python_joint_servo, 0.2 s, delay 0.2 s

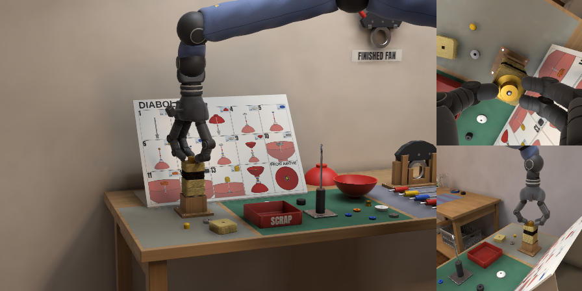R joints 105 7 -118 64 -73 24 157, 950 1 147, 0 -1 -100, 98 -18 0, 30, tips 0 -27 159, 15 26 160, -15 26 160. Torso joints 673. Camera -181 1271 487, 62 -76 -17, -77 -63 -1
arm.servo_j([1.825, 0.118, -2.055, 1.112, -1.276, 0.411, 2.742])
arm.gripper.move(0.030)
arm.move_thumb(0.000, -0.027, 0.159)
arm.move_index(0.015, 0.026, 0.160)
arm.move_middle(-0.015, 0.026, 0.160)
torso.move(0.673)

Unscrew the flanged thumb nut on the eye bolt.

arm.servo_j([1.825, 0.118, -2.056, 1.111, -1.275, 0.414, 2.733])
arm.gripper.move(0.023)
arm.move_thumb(0.000, -0.022, 0.159)
arm.move_index(0.015, 0.021, 0.160)
arm.move_middle(-0.015, 0.021, 0.160)
